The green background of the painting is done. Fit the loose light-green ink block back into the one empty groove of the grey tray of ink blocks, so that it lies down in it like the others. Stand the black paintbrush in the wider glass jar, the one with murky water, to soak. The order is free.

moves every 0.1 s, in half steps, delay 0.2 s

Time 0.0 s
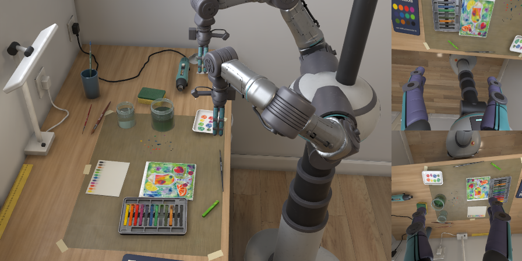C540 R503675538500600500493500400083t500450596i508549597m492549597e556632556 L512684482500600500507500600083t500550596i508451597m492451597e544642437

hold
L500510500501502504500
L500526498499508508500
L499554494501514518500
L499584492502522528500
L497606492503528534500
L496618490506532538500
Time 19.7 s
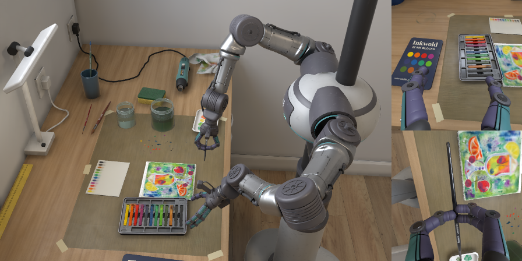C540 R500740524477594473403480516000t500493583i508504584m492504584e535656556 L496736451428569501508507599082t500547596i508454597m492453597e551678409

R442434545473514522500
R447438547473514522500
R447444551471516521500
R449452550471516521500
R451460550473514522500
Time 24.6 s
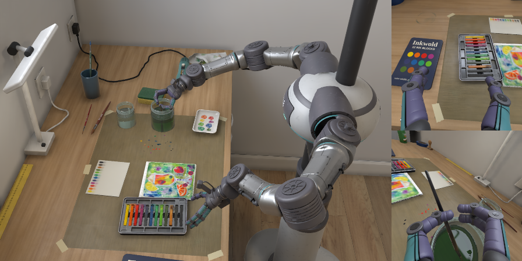C540 R465736565424534445436465568010t500488583i508509584m492510584e551705593 L496735451428569501508507599082t500547596i508454597m492453597e551678409

Rt500490501
Rt500491501i500504500m500504500
Rt500495501
Rt500501501
Rt500503500
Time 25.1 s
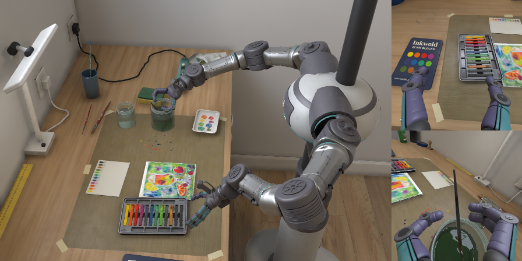C540 R465736565424534445436465568033t500475584i508520585m492520585e551705593 L496736451428569501508507599082t500547596i508454597m492453597e551678409

Rt500503500
R502498502
R507496507t500501500
R518492513
R529488520
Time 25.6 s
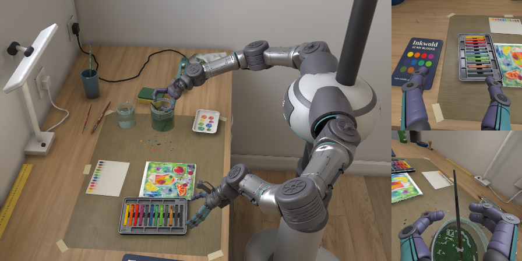C540 R466736566424534445436465568031t500479584i508520585m492520585e552705594 L496736451428569501508507599082t500547596i508454597m492453597e551678409

R539480528
R548472533
R555462538
R559456541
R550460537
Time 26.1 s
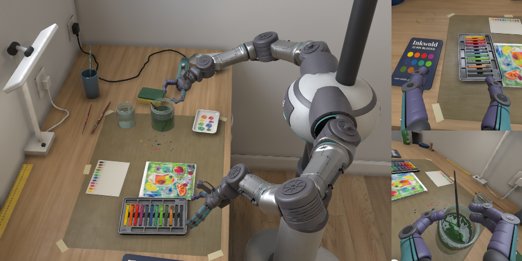C540 R477730574424534445436465568030t500479584i508520585m492520585e563699603 L496736451428569501508507599082t500547596i508454597m492453597e551678409

R534470525
R518482513
R509492505
hold
R500500500
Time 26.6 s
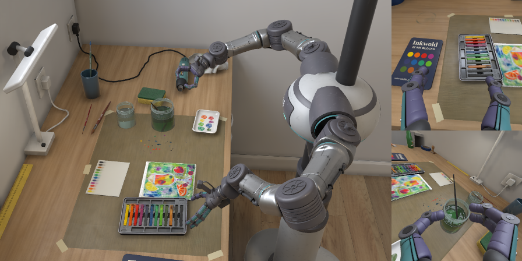C540 R485723580424534445436465568030t500479584i508520585m492520585e571694608 L496735451428569501508507599082t500547596i508454597m492453597e551678409

hold
hold
hold
hold
hold
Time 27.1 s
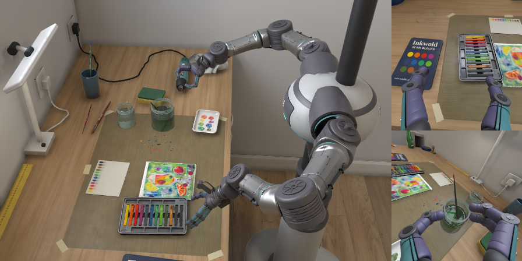C540 R485723580424534445436465568030t500479584i508520585m492520585e571694608 L496735451428569501508507599082t500547596i508454597m492453597e551678409

hold
hold
hold
hold
hold
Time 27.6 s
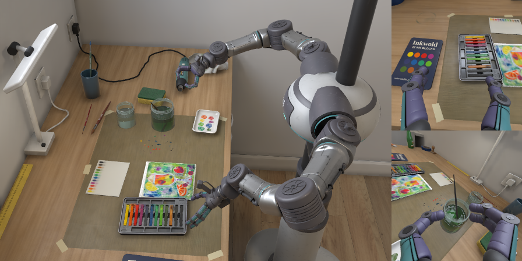C540 R485723580424534445436465568030t500479584i508520585m492520585e571694608 L496735451428569501508507599082t500547596i508454597m492453597e551678409

hold
hold
hold
hold
hold
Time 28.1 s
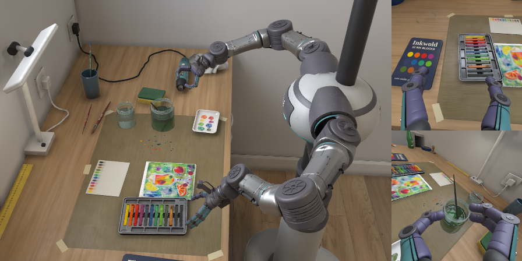C540 R485723580424534445436465568030t500479584i508520585m492520585e571694608 L496735451428569501508507599082t500547596i508454597m492453597e551678409

done
